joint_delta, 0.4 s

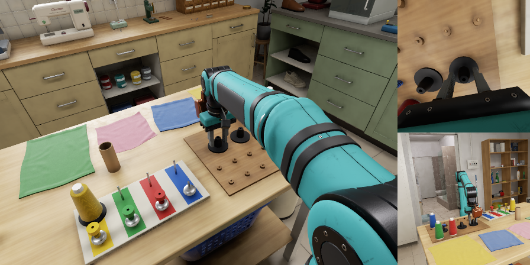R joints 31 -9 114 0 75 -11, 486 -258 35, 0 0 -100, 34 94 0, 41. Camera 68 211 579, 58 -53 -63, -71 -71 -6

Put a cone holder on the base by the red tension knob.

R499500499500502501477
